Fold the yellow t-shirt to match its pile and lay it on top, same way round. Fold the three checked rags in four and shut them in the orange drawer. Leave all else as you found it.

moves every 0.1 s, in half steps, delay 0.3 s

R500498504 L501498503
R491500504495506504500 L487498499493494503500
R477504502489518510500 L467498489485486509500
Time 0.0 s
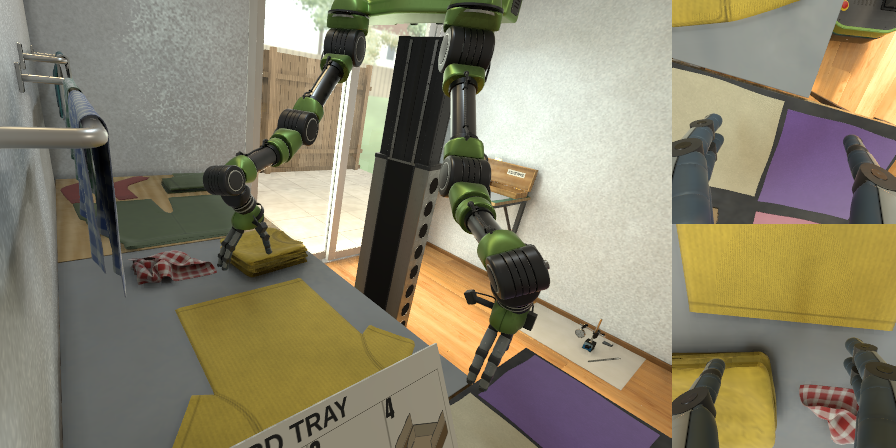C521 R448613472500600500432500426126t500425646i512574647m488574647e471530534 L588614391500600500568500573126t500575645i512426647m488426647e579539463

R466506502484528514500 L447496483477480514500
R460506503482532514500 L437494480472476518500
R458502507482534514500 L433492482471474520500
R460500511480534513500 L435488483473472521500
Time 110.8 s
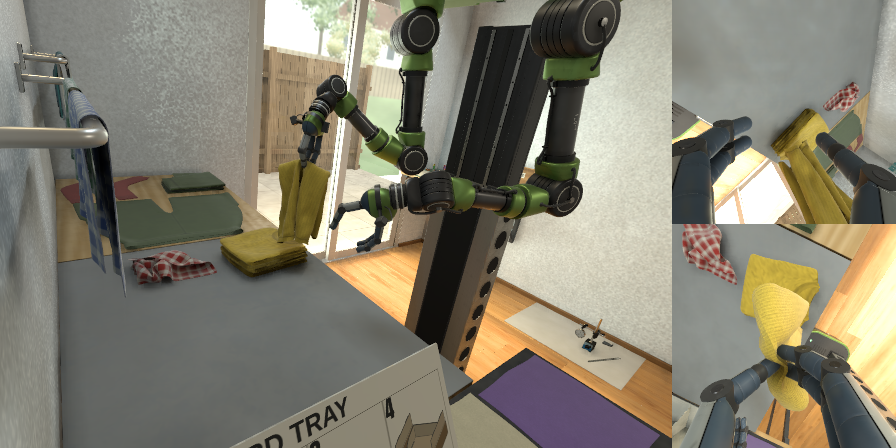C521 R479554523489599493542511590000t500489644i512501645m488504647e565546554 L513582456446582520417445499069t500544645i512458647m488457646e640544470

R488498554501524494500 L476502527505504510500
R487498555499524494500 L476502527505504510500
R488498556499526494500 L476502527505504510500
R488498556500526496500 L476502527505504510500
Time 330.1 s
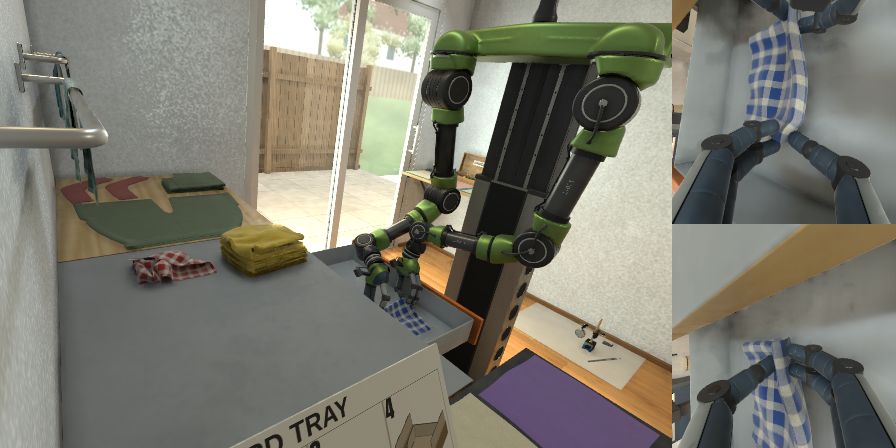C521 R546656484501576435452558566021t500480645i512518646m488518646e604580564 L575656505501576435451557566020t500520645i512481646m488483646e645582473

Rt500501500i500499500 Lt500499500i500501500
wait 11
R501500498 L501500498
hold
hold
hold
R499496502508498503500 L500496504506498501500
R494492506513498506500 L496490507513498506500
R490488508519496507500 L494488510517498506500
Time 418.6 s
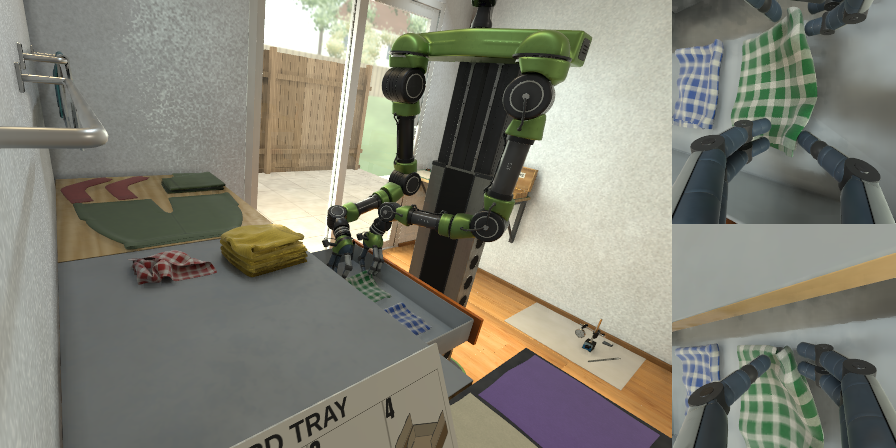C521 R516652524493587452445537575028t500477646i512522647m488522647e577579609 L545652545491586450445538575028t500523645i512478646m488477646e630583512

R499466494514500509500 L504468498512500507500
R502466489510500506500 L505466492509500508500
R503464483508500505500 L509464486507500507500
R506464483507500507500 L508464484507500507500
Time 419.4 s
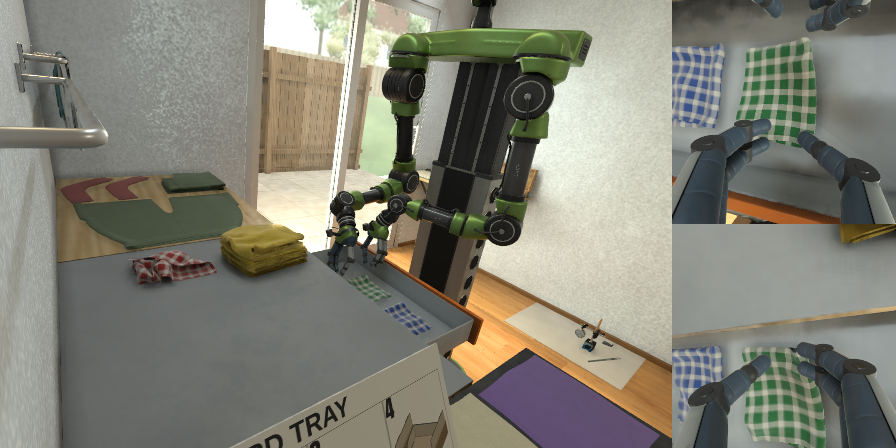C521 R516641522485592464442521579028t500477646i512522647m488522647e576579613 L545641543483591462442522578028t500523645i512478646m488477646e639582507

R506464483507500504500 L508464484506500506500
R506464483507500507500 L508464484506500506500
R506464483507500507500 L508464484507500507500
R506464483507500507500 L510466485507500507500
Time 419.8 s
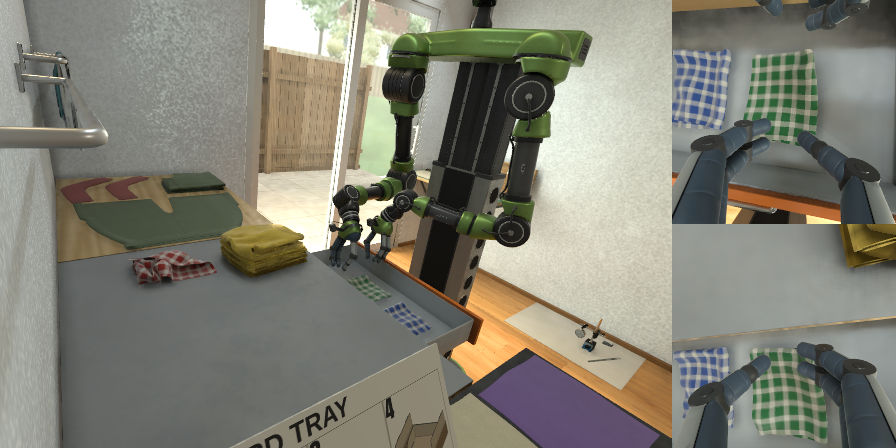C521 R517635519483593468442516580028t500477646i512522647m488522647e574579614 L547635541480592466441517579028t500523645i512478646m488477646e644581504

R507464481508500505500 L510464485507500507500
R507464481508500505500 L511464483506500506500
R507464481507500504500 L508464484507500507500
R505466484507500504500 L508466484506500506500
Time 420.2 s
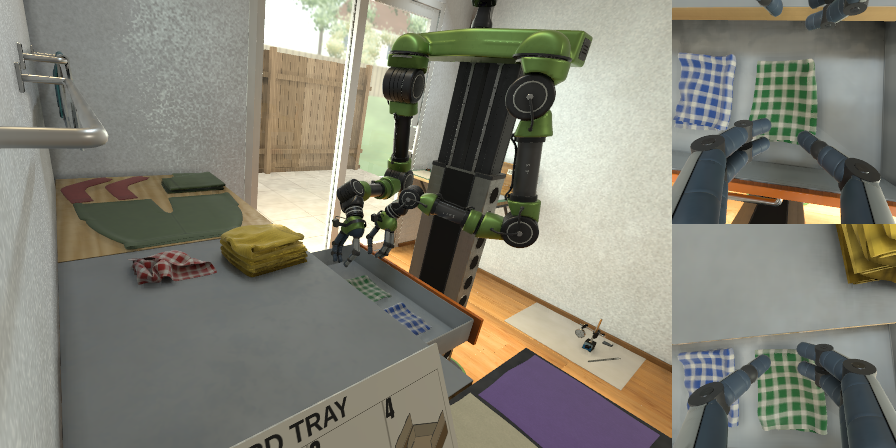C521 R518629516479594473441510580028t500477646i512522647m488522647e571579614 L548629538476592470441511580028t500523645i512478646m488477646e649580503

R505474489 L506476490
L503488495502500501500
hold
hold
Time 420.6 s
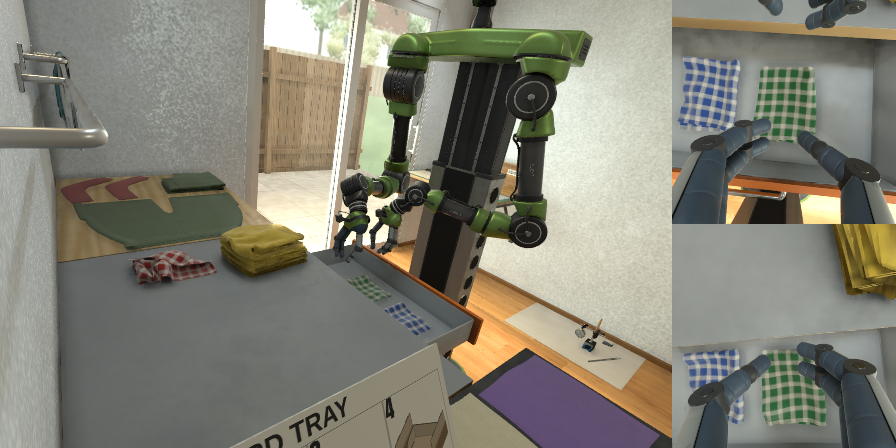C521 R518624513477594477441505581028t500477646i512522647m488522647e568580612 L549623536473593473440506580028t500523645i512478646m488477646e653579502

hold
R488484500497496508500t500498500i500502500m500502500 L503486476492506505500t500505500i500495500m500496500
R477468500495494516500 L505474451486512510500t500506500i500494500m500495500
R466456498493492522500 L506464430480516513500m500495500
R464452497492492524500 L505462425479518515500
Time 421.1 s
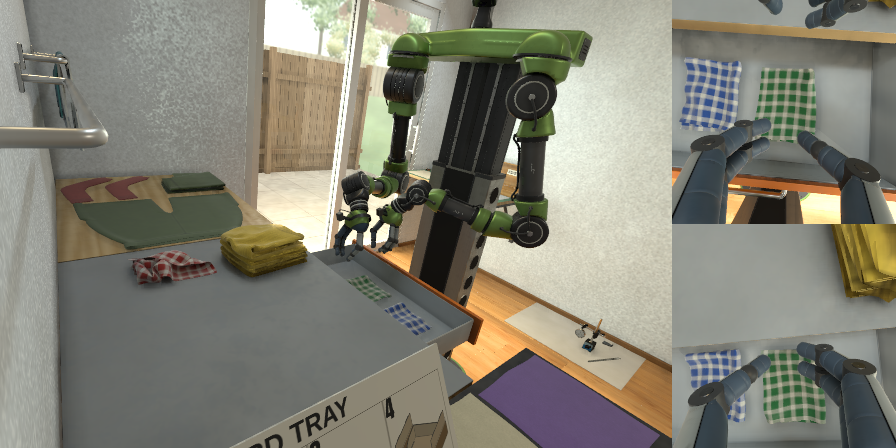C521 R518623513477594477441505581028t500477646i512522647m488522647e567580612 L549623535473593474441506580028t500523645i512478646m488477646e654579502

R463450495492492524500 L506460423476518516500
R462450497494492525500 L506462423476520516500
R462452497494492525500 L503462424476518516500
R463452498492492524500 L503462424477518514500
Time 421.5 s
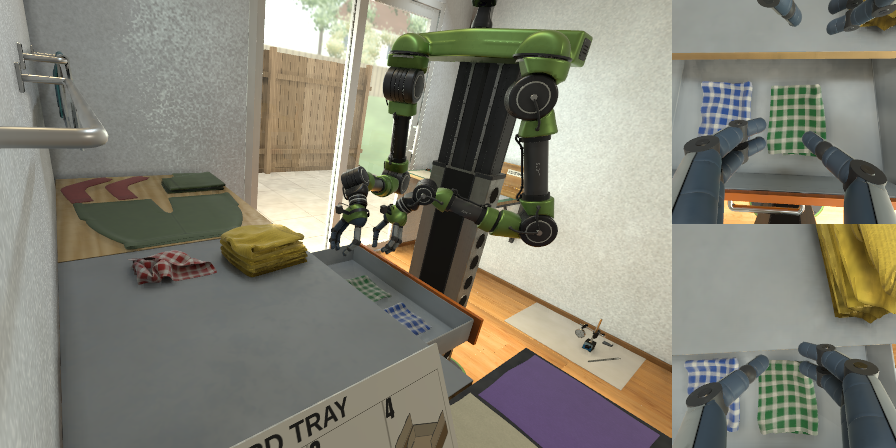C521 R513616512467590472437501578032t500475646i512524647m488524647e568580612 L549617524464587467448510585039t500529645i512472646m488473647e662577503

R463452498492492524500 L504460422477518514500
R463450498492492524500 L504462422477518514500
R462450497492492524500 L504462422476518516500
R462454497492492524500 L504462422475520513500
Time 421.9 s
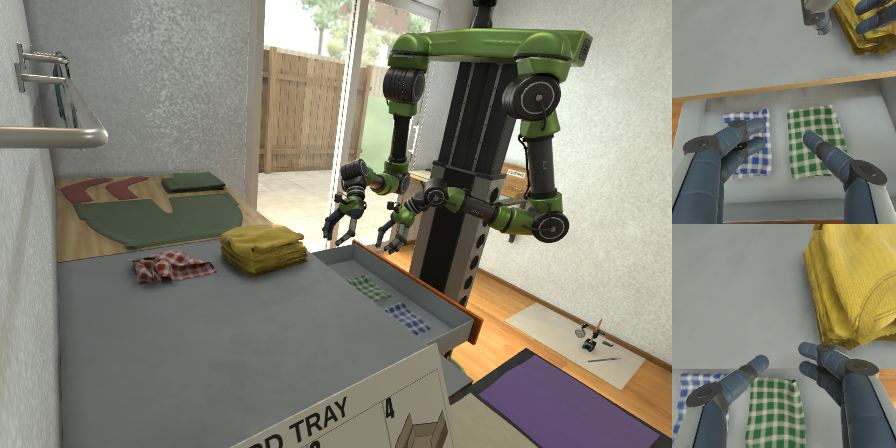C521 R506608511456584467434495575032t500475646i512524647m488524647e568580611 L549611511452579461456517588040t500529645i512472646m488472647e670574509

R468464494496490521500 L507468417473522505500
R476476492501490517500 L509474411472522496500
R480484490503488514500 L507480405469522490500
R481488488503488514500 L510482402468522487500
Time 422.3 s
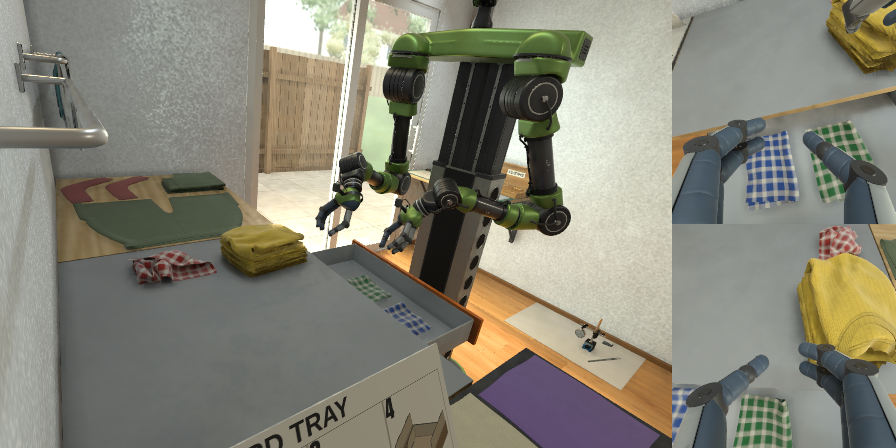C521 R499599510447575461431489572032t500475646i512524647m488524647e568581609 L550604497442569457464526590040t500529645i512472646m488472647e673572521

R481488488503486514500 L510482402469524485500
R484488488504486512500 L512482401470524484500
R484488488504488512500 L511482403470522484500
R484488488504488512500 L512482401469522485500
